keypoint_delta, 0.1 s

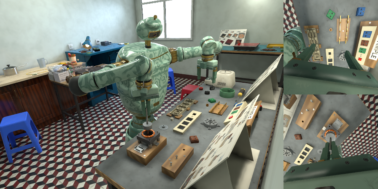R -12 383 693, -1 100 -1, -98 -1 -21, 7. L 367 376 1048, 1 100 0, 58 0 -82, 96. Base. Camera 581, -3 39 92, 100 8 0

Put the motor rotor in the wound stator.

R500503501492500498507500501 L500500500 B500500500
